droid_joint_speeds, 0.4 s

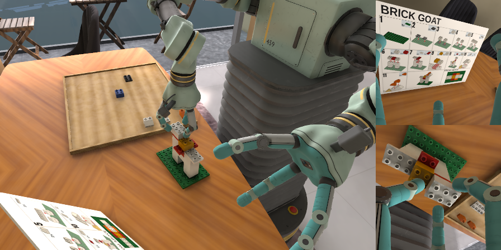R joints 102 3 -106 88 -105 92 -42, 473 55 886, 1 -3 -100, 11 -99 3, 45, tips 0 -30 146, 27 15 146, -27 15 146. L joints -37 98 38 130 -161 54 24, 539 399 1049, 92 -2 -39, 30 -57 76, 142, tips 0 82 147, 71 -41 147, -71 -41 147. Torso joints 287. Base. Camera 718 524 1345, -38 -66 -65, -88 47 4

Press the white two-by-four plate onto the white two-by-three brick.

[0.06, 0.04, 0.05, 0.03, 0.04, 0.02, -0.01, 0.69, 0.000, 0.000, 0.000, 0.000, 0.000, 0.000, 0.000, 0.000, 0.000, 0.00, 0.00, 0.00, 0.00, 0.00, 0.00, 0.00, 0.00, 0.000, 0.000, 0.000, 0.000, 0.000, 0.000, 0.000, 0.000, 0.000, 0.000, 0.000, 0.000, 0.000]
